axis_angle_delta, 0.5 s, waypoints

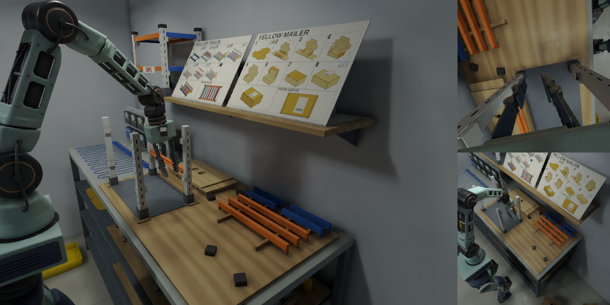R 488 118 193, 16 -6 -99, -99 -3 -16, 36. Base. Camera 70 -777 568, 59 75 -30, 79 -62 1

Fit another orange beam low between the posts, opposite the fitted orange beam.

position: 8.8 -17.9 -5.6; rotation: -0.99 -0.03 -0.16 9.4
